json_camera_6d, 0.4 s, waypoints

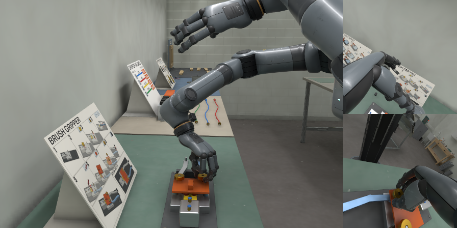R 96 187 1032, 1 97 23, 73 16 -66, 26, tips 17 26 124, 26 70 125, 6 65 125, -13 40 67. L 61 -194 828, -48 37 79, 80 -18 57, 96, tips 17 13 122, 29 -106 123, 6 -107 125, -18 -107 121. Base. Camera 505, 0 -97 -23
{"right": {"position": [0.096, 0.187, 1.032], "rotation": [0.683, -0.175, 0.709, 0.731, 0.155, -0.665], "gripper": 0.026, "thumb": [0.017, 0.026, 0.124], "index": [0.026, 0.070, 0.125], "middle": [0.006, 0.065, 0.125], "ring": [-0.013, 0.040, 0.067]}, "left": {"position": [0.061, -0.194, 0.828], "rotation": [-0.360, -0.909, 0.210, 0.798, -0.183, 0.575], "gripper": 0.096, "thumb": [0.017, 0.013, 0.122], "index": [0.029, -0.106, 0.123], "middle": [0.006, -0.107, 0.125], "ring": [-0.018, -0.107, 0.121]}, "base": [0.000, 0.000, 0.000]}

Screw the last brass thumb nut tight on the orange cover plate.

{"right": {"position": [0.096, 0.187, 1.033], "rotation": [0.902, -0.107, 0.419, 0.432, 0.220, -0.875], "gripper": 0.006, "thumb": [0.019, 0.046, 0.118], "index": [0.024, 0.061, 0.123], "middle": [0.006, 0.058, 0.122], "ring": [-0.013, 0.040, 0.064]}, "left": {"position": [0.062, -0.194, 0.828], "rotation": [-0.360, -0.909, 0.210, 0.798, -0.183, 0.575], "gripper": 0.096, "thumb": [0.017, 0.013, 0.122], "index": [0.029, -0.106, 0.124], "middle": [0.006, -0.107, 0.125], "ring": [-0.018, -0.107, 0.121]}, "base": [0.000, 0.000, -0.001]}
